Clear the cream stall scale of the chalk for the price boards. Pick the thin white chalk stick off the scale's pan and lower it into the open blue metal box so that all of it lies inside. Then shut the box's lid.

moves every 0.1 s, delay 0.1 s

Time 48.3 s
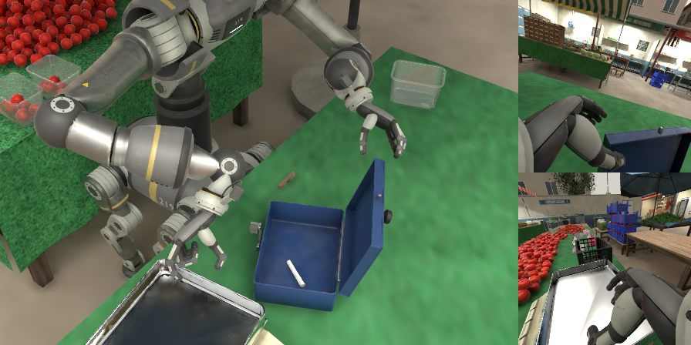C544 R470722417523573435406500467040t512503597i512576598m505537562r492534555l482532550e408672463 L563719494489556418401500513060t513497605i518424606m503424605r490423602l477422591e564730603

L471515489502498492500e487508483
L461505500503497487500e486508483
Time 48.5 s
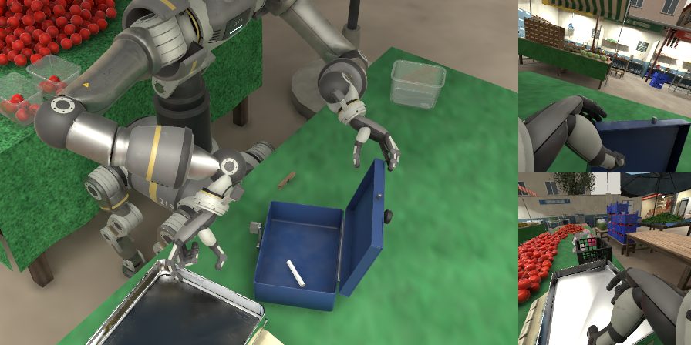C544 R470722417523573435406500467040t512503597i512576598m505537562r492534555l482532550e408672463 L559724489492557418401503512060t513497605i518424606m503424605r490423602l477422591e561732599

L456503506503497485500e484509483
L456506507504496484500i500502500e483510483
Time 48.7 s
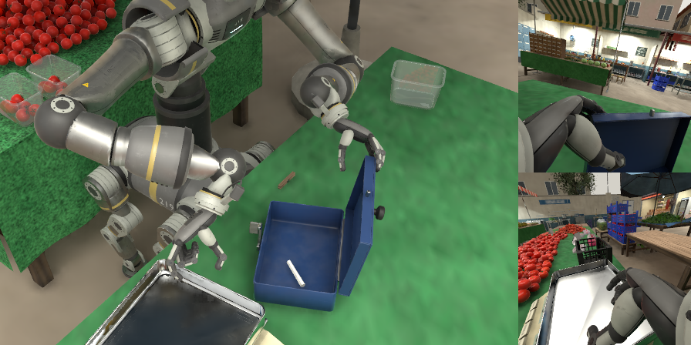C544 R470722417523573435406500467040t512503597i512576598m505537562r492534555l482532550e408672463 L553725490498559419401511511061t513497605i518422605m503424605r490423602l477422591e558734595

L458511507504496484500e481509484
Re498503501 L459515506503497484500i500502500e480509485
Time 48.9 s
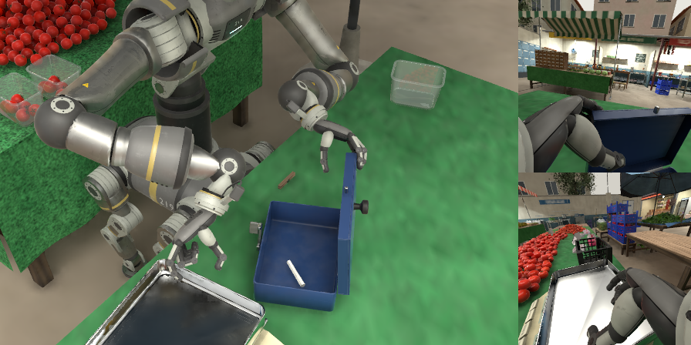C544 R470722417523573435406500467040t512503597i512576598m505537562r492534555l482532550e408672463 L544726491507561421403522508061t513497605i518423605m503424605r490423602l477422591e555736591

L462519506504497485500e480509487
L464523505504496485500e479509487
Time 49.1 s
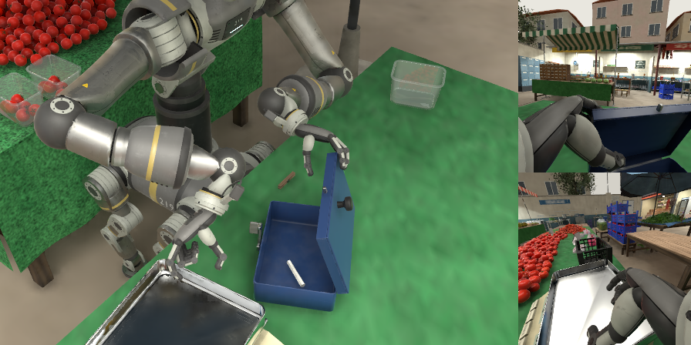C544 R470722417523573435406500467040t512503597i512576598m505537562r492534555l482532550e408673463 L535729493516561422406533507060t513497605i518424605m503424605r490423602l477422591e550738588

L467527504503496484500e476512490
L470530504503497484500i500499500e469518498
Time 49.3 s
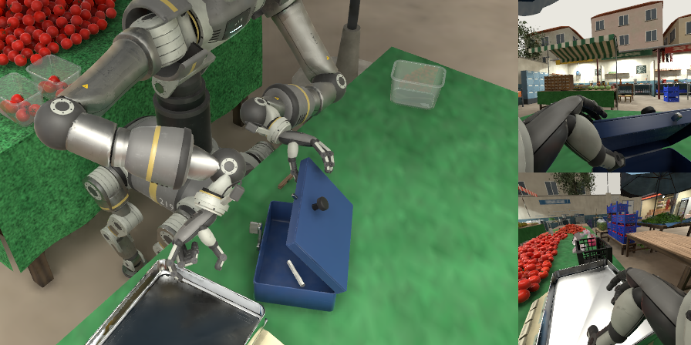C544 R470722417523573435406500467040t512503597i512576598m505537562r492534555l482532550e408673463 L526735494528561425412546505060t513498604i518425605m503424605r490423602l477422591e546740585

L476530503503497486500e465521506
L480528502503497488500e465520509
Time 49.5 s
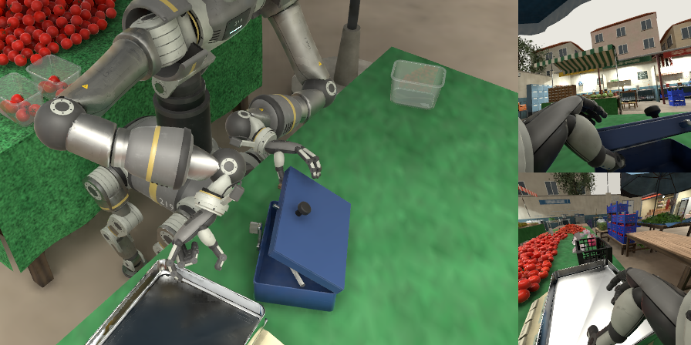C544 R470722417523573435406500467040t512503597i512576598m505537562r492534555l482532550e408673463 L520742495537558428418556504061t513498604i518424605m503424605r490423602l477422591e540744585

L484527501503497489500e470516509
L487525501503498490500e479510504
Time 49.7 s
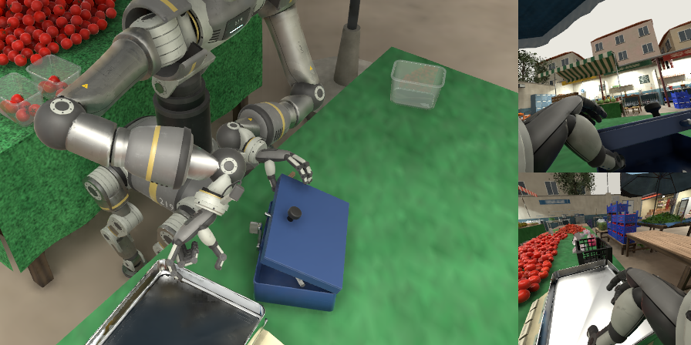C544 R470722417523573435406500467040t512503597i512576598m505537562r492534555l482532550e408673463 L517746496542557429421562503061t513498604i518424605m503424605r490423602l477422591e532748587

L489521501502499492500e486505501
L488516501501499494500e484505502
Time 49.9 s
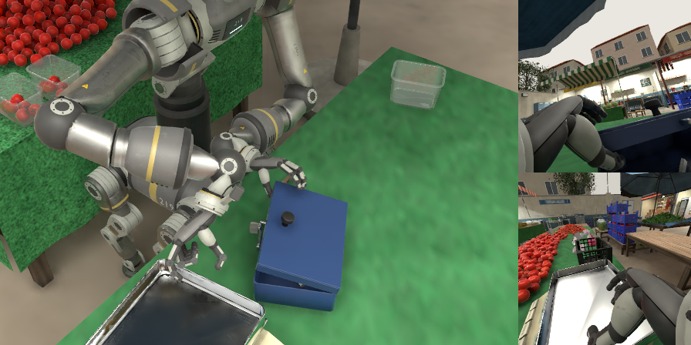C544 R470722417523573435406500467040t512503597i512576598m505537562r492534555l482532550e408673463 L514753496548554432428569504061t512498604i518424605m503424605r490423602l477422591e527750588

L488510502e483506504
L488505502t500498500e483506505
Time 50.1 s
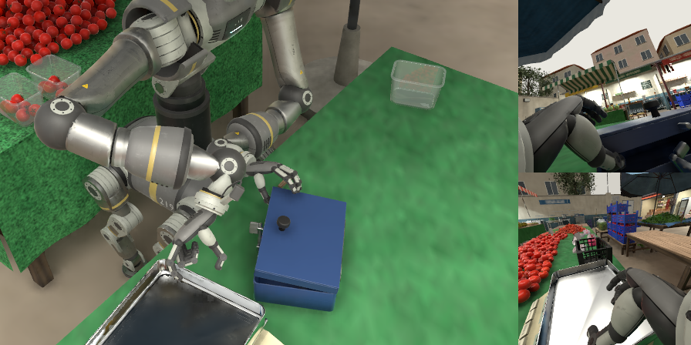C544 R470722417523573435406500467040t512503597i512576598m505537562r492534555l482532550e408673463 L511756496551553432430572503062t512498604i518424605m503424605r490423602l477422591e524751588

L488504501e482506505
L486505500500500500500e479506505
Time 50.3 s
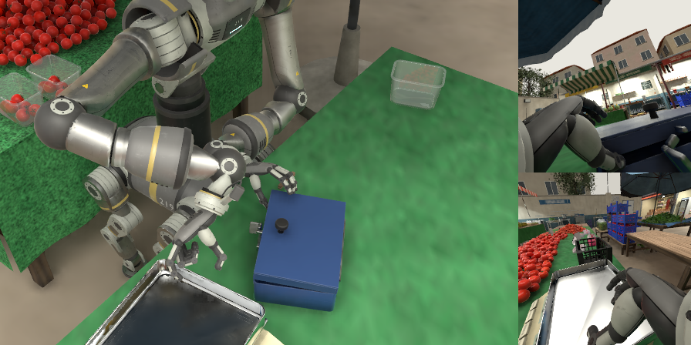C544 R470722417523573435406500467040t512503597i512576598m505537562r492534555l482532550e408673463 L509756497551553432430572503061t512498604i518424605m503424605r490423602l477422591e520753589

L483505494500500498500e479503497
L481504485500501495500t501500500e482498486
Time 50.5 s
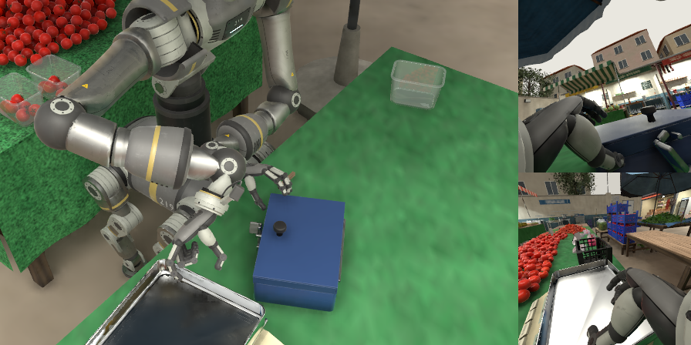C544 R470722417523573435406500467040t512503597i512576598m505537562r492534555l482532550e408673463 L505758497551553432431572503060t512497604i518424605m503424605r490423602l477422591e516754591

L485501477499502492500t500501500e487494479
L490498474499502491500e491491476
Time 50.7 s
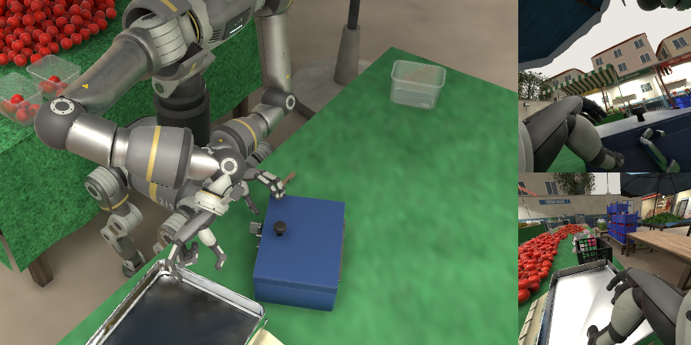C544 R470722417523573435406500467040t512503597i512576598m505537562r492534555l482532550e408673463 L501758492553550432434575504060t513497604i518424605m503424605r490423602l477422591e512754588

L495496476500501494500
L496495480500501497500
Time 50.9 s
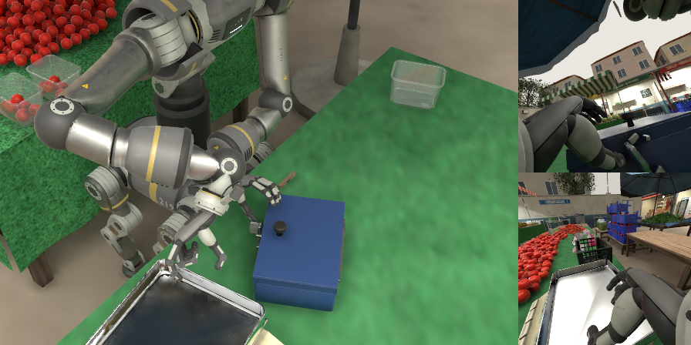C544 R470722417523573435406500467040t512503597i512576598m505537562r492534555l482532550e408673463 L500757487556546431439579504060t513497604i518424605m503424605r490423602l477422591e510752583

L497496483
L498496486t501500500
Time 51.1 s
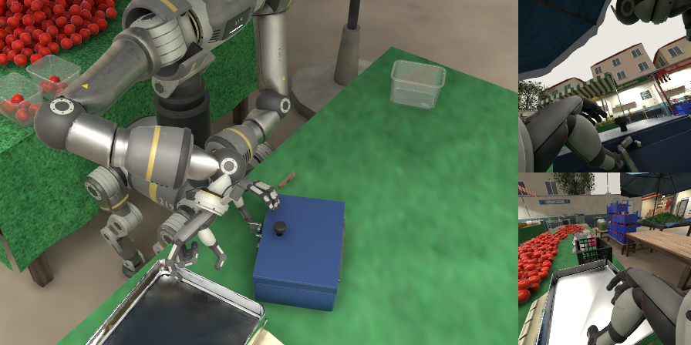C544 R470722417523573435406500467040t512503597i512576598m505537562r492534555l482532550e408673463 L499756483556545430441580504061t511497604i518424605m503424605r490423602l477422591e508750579

L499498492
Lt502500500
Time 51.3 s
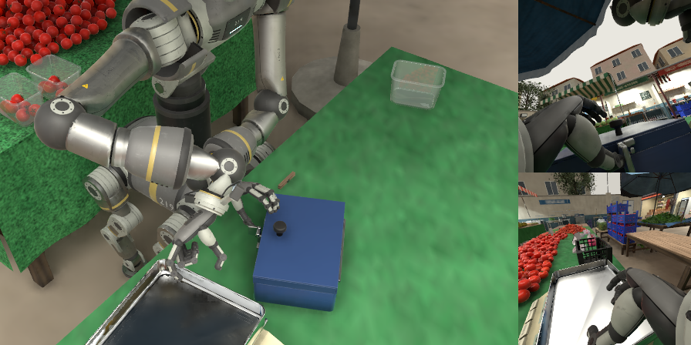C544 R470722417523573435406500467040t512503597i512576598m505537562r492534555l482532550e408673463 L499756480556545430440580504061t511497604i518424605m503424605r490423602l477422591e507749577

hold
hold
L495491505t504500501
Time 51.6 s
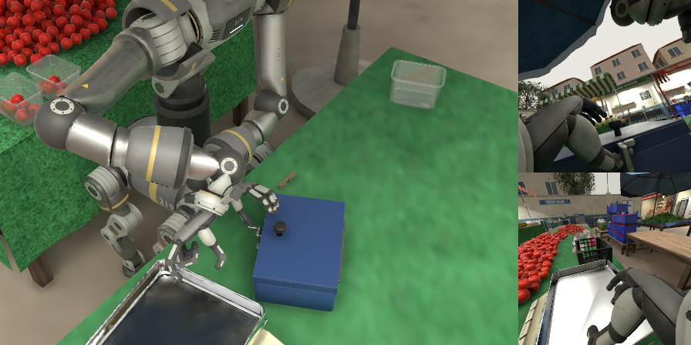C544 R470722417523573435406500467040t512503597i512576598m505537562r492534555l482532550e408673463 L499756480556545430440580504060t511497604i518424605m503424605r490423602l477422591e507749576

L490480512
L490469518t501500500
